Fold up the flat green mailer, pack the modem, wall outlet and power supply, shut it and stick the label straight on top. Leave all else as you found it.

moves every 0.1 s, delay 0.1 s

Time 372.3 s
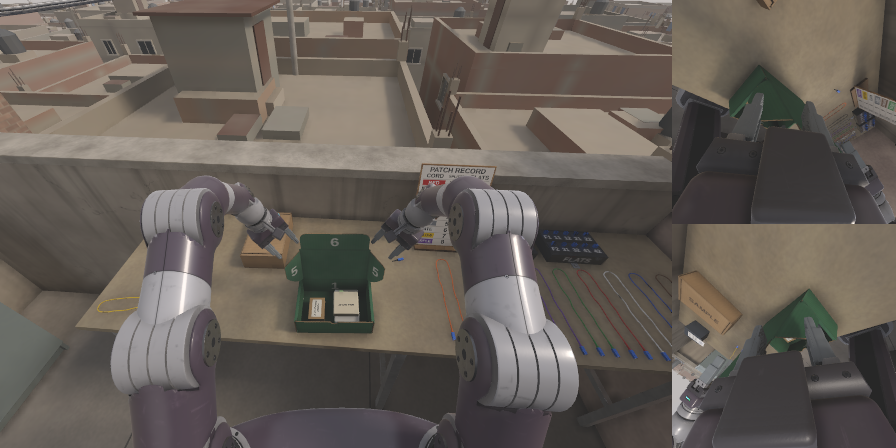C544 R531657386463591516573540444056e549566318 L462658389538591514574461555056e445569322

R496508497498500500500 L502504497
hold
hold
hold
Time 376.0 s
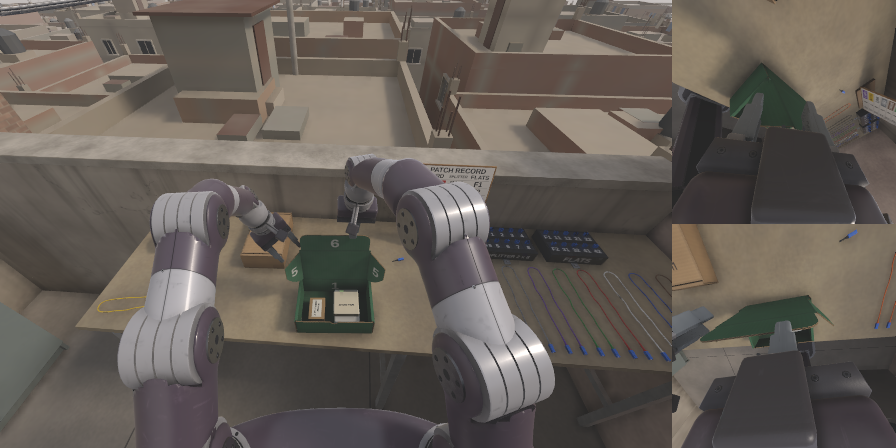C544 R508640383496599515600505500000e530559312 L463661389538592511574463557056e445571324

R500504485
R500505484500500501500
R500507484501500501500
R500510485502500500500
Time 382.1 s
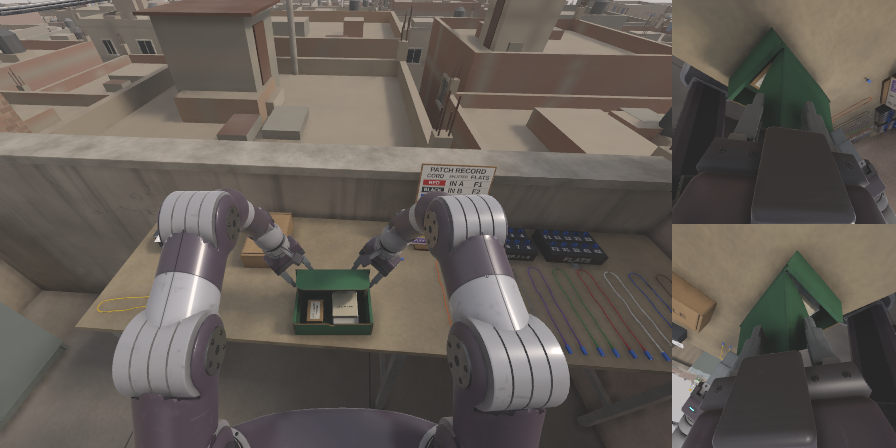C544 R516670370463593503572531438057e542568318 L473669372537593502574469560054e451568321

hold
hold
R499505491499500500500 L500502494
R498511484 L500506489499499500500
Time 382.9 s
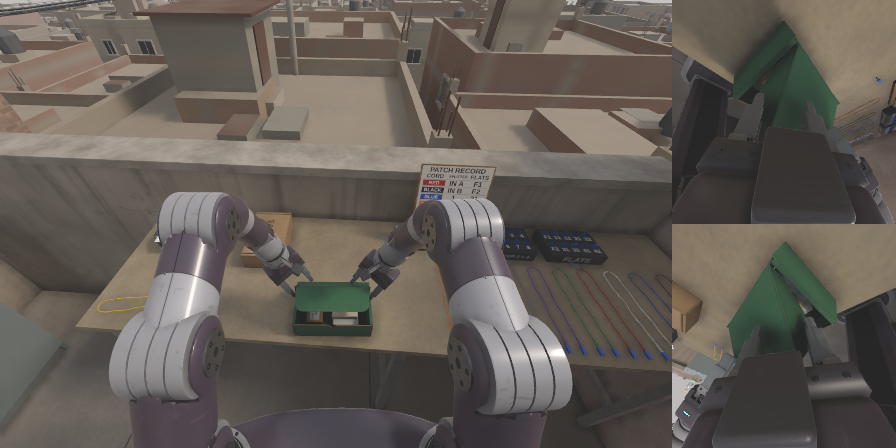C544 R516678363463593501573530438057e541570318 L473675366537593501574470561054e451568321

R500513492 L500516489
L501512492
L501507495
L501502497499500500503
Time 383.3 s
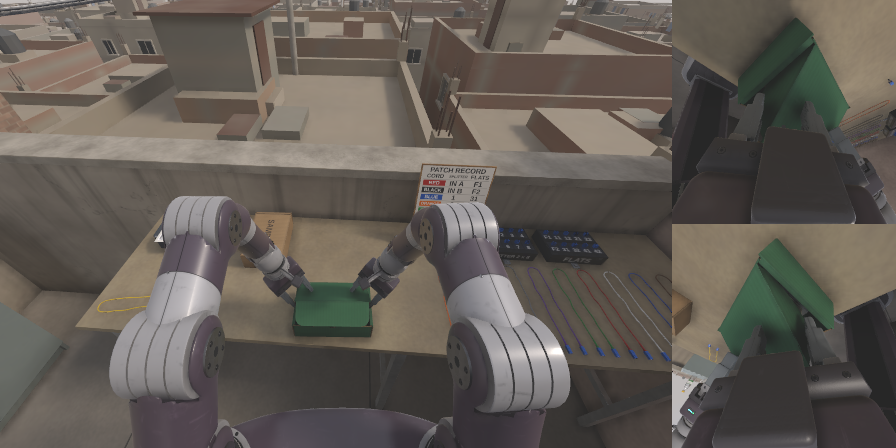C544 R516682360463593500573530438057e541572319 L473681362537593500573470561054e451571322

hold
hold
hold
hold
R504493498500501500506 L499499498
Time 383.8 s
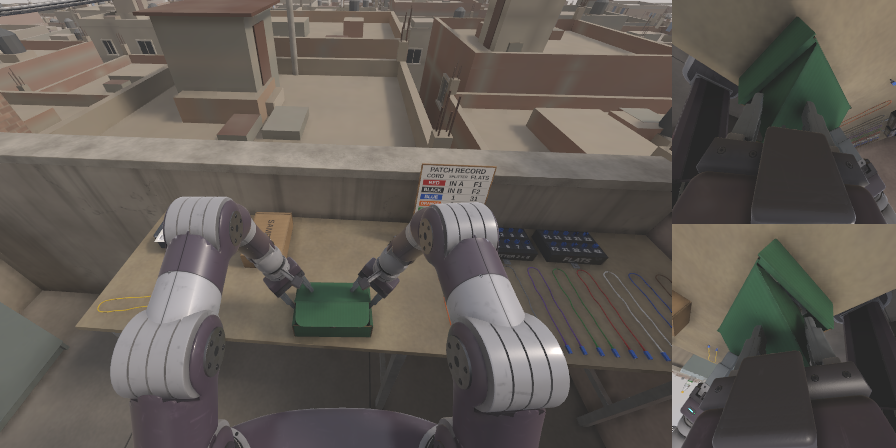C544 R516682360463593500573529438057e541572319 L473681362537593500574471561057e451571322

R509486497499503500516 L498498497
R514480494498506500500 L498498496500500500497
R517479492496509500505 L498498496
R514484490494512500500 L498498497
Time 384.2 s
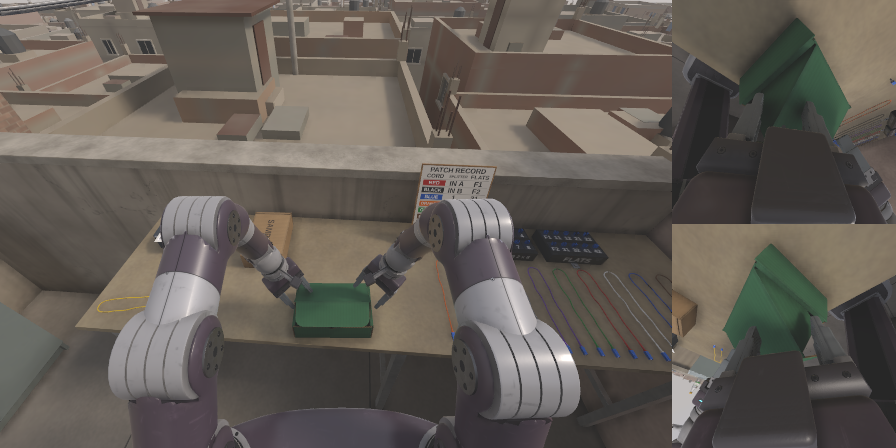C544 R520676359463593500569528433078e543568317 L472680361537593500573471561056e450571321

R509490489492515499505
R506493489491517499500
R506494489490517499505
R506494489490516499500
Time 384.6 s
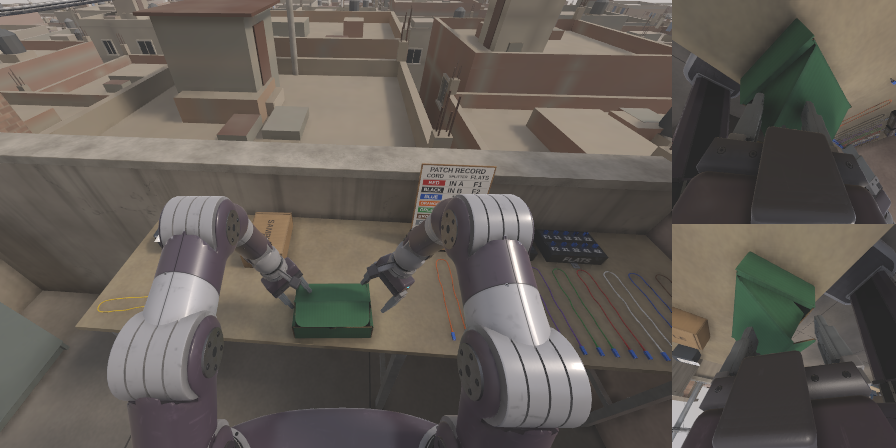C544 R524672355464593498553519417088e545564314 L472680361537593500573471561055e450570321

R505494489491516499500
R499494490491516498500
R491495492490515498500
R485495494489515498500
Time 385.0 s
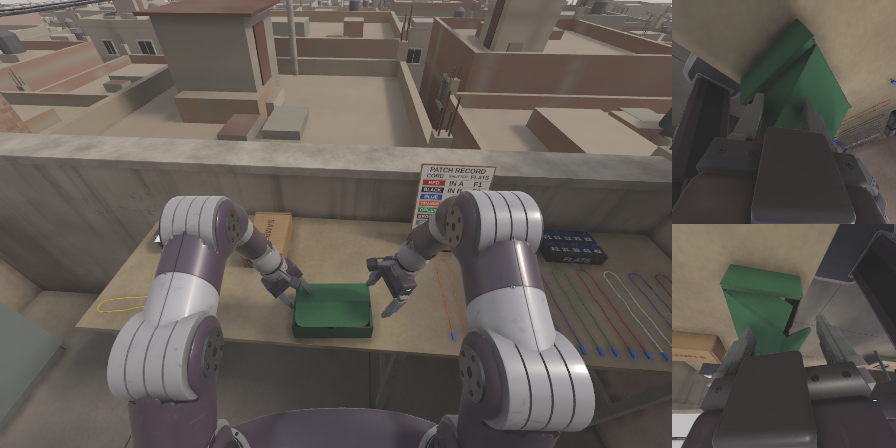C544 R525670351465593493531505405088e546561312 L472680361537593500573471561055e450570321

R482495496489515498500
R480495496489514498500
R481496495489514498500
R482499496493512498500
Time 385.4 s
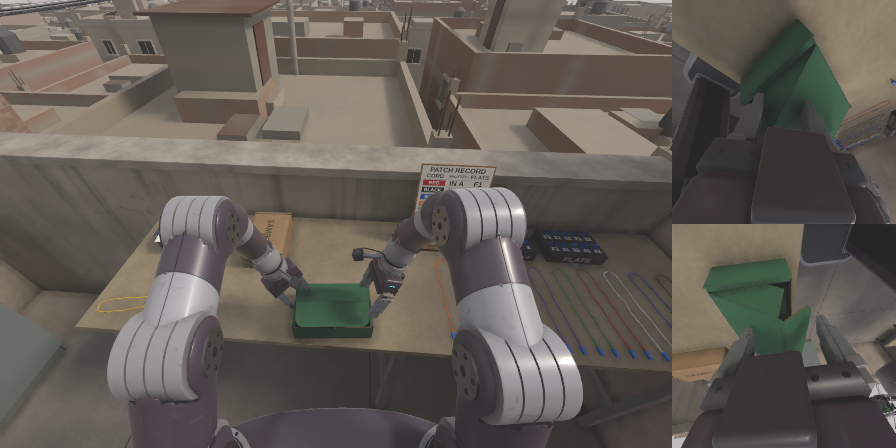C544 R517668349466593485511488401088e542561313 L472680361537593500573471561055e450570321

R482504497498509499497
R483510498504505500500
R485515499510502500494
R490515500515500500500
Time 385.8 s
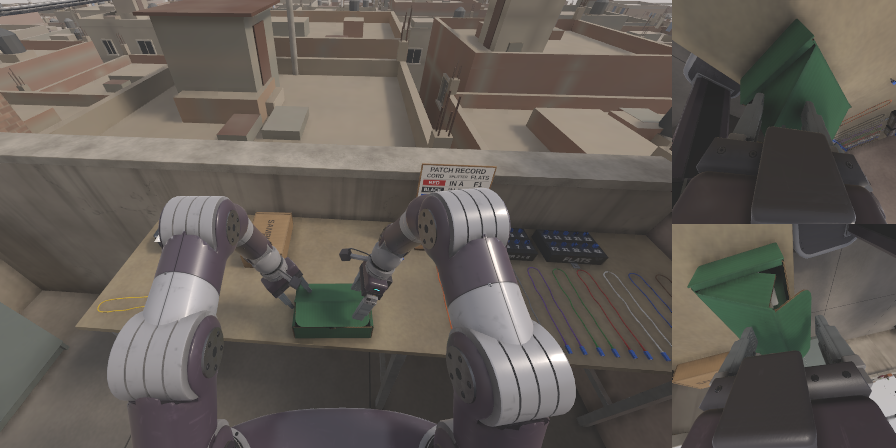C544 R510671349466593489499488401080e538562314 L472680361537593500573471561055e450570321

R495512501517500500494
R499509503517500500500
R501508504517500500493
R501507506515500500500
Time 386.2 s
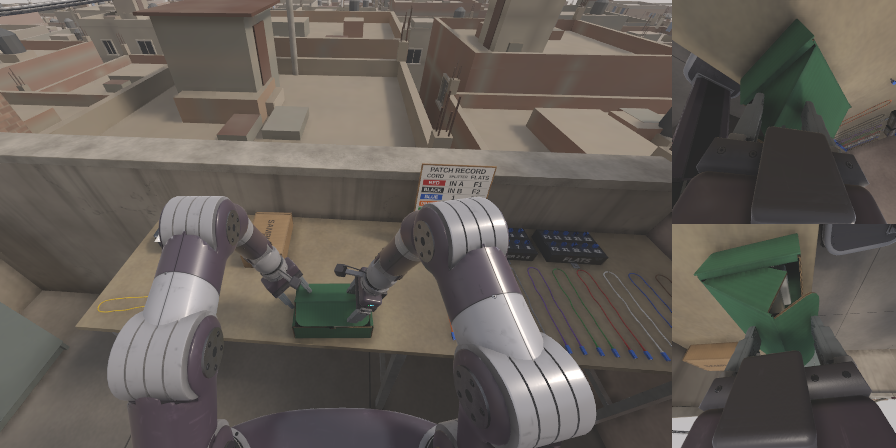C544 R508677350466593511499511401068e535563310 L472680361537593500573471561055e450570321

R501506507512500499490
R501505508508500499491
R501505507505500500500
R501503505
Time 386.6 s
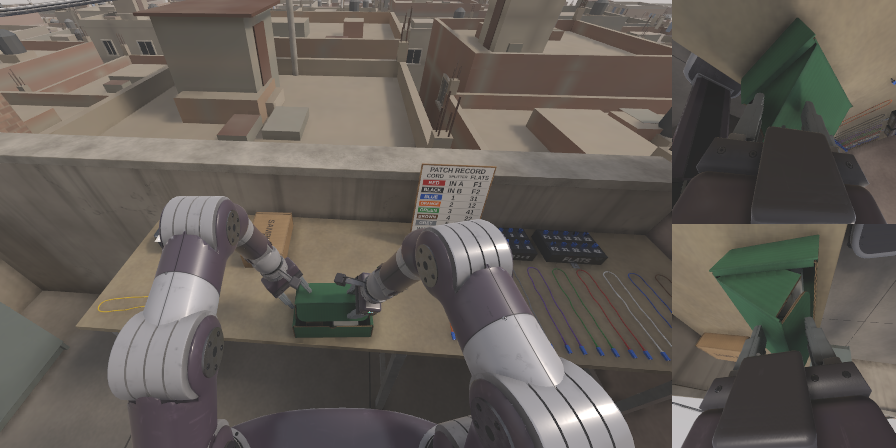C544 R508679353466591525499526404058e536567304 L472680362537593499574471561055e450571322

R500501502
hold
R500499500501500500500
hold
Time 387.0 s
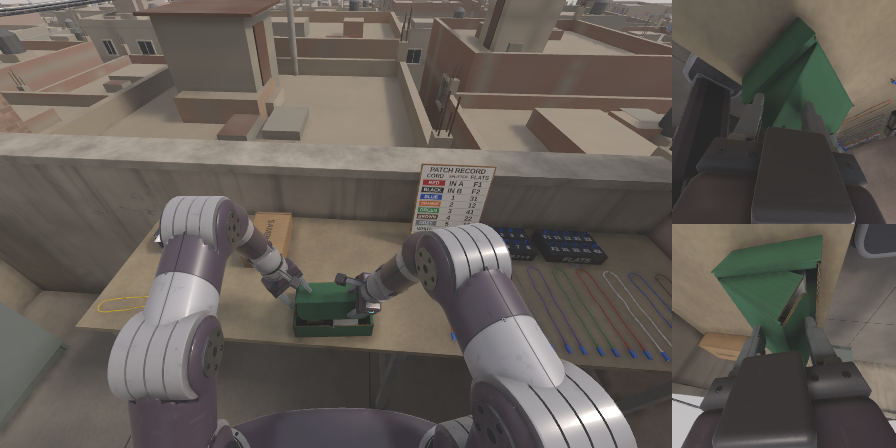C544 R508680354466590526499528404058e536568304 L472680361537593499574471561055e450571322

hold
R499503499502499500497 L500503496
R499507498504498500508 L499507494501499500500
R499509496505498500500 L498509493501498500500
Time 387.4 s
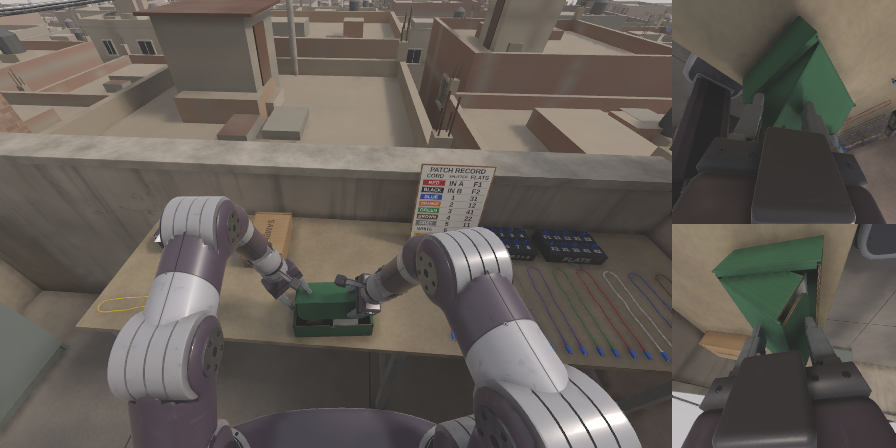C544 R508681354466590528500530405056e536569303 L472681361537593500573471561055e450571322

R500510496505498500500 L498508493500498500500
R500510496 L499505495
R500509495502500500500 L499501498
R500507496 L494495500
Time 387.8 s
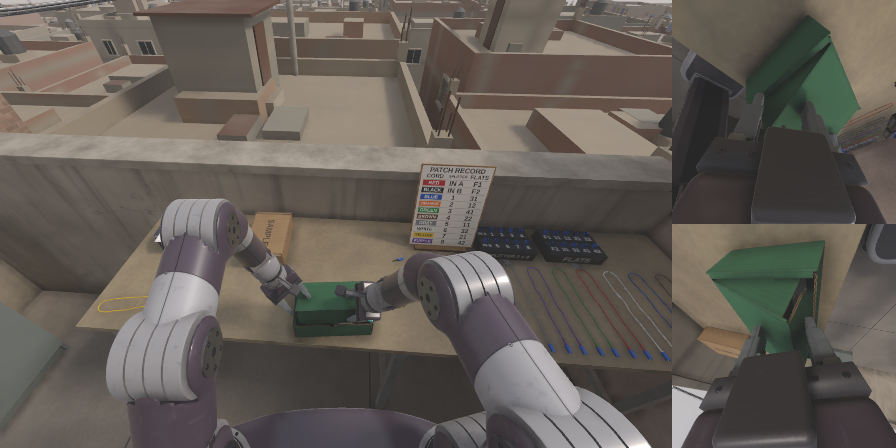C544 R508685353465588533502536407058e537575298 L471684359537593501572471563055e450572322

R500503497499500500510 L488490501
R500501497497500500503 L481486501502501500500
R500501496495500499506 L475484500504503500494
R500502493491500498500 L470485498508506501500
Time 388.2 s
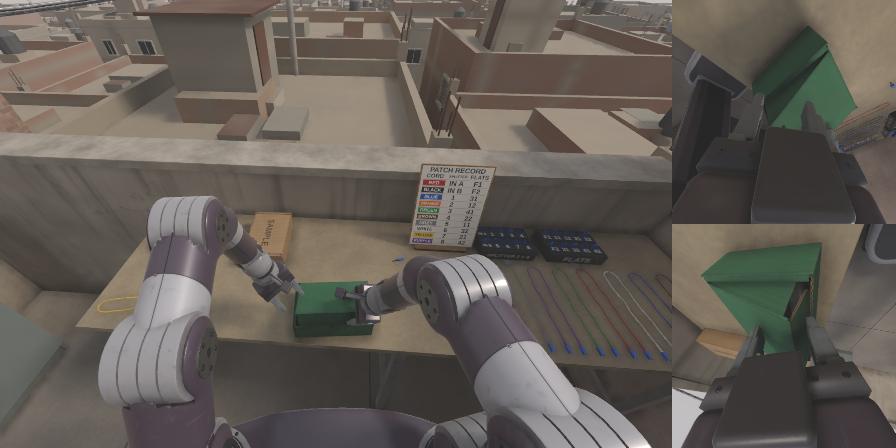C544 R508686352465588532502535406062e537576297 L465680359537593502573469561053e447570320

R500503491488501498517 L468488497512509502494
R500505491486501497500 L468491496513511502500
R500507490485501497500 L468491496514512502495
R500511490486500496500 L470491496513511502500
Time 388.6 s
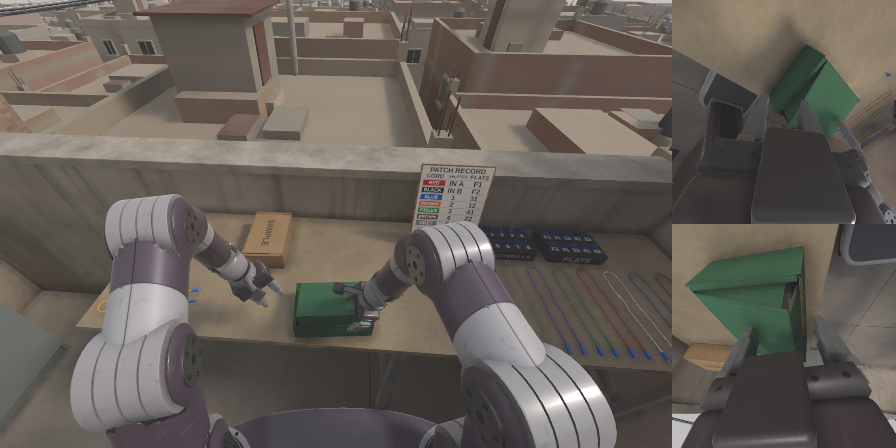C544 R508687349469594517502518402081e534571308 L451675359536592513581462545038e439565314

R500513491487500495500 L473491496512510502500
R500512493490500496500 L480493497509507501500
R500509495493500497500 L486495498506505501500
hold
